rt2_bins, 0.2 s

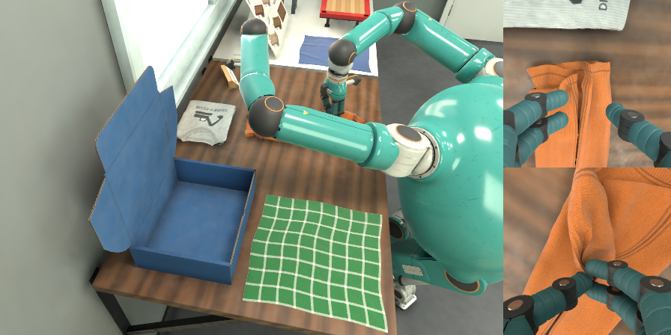R 405 105 83, 9 -11 -99, -95 30 -12, 0, tips 0 -4 141, 12 7 144, -12 6 144. L 587 266 128, 12 -14 -98, 62 -76 18, 34, tips 0 26 146, 12 -25 147, -12 -25 147. Base. Camera -168 923 825, 53 -45 -72, -64 -77 1

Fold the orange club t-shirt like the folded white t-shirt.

0 126 129 128 128 128 130 255 128 128 128 128 128 128 128 128 128 128 128 128 128 128 128 185 128 128 128 128 128 128 128 128 128 128 128 128
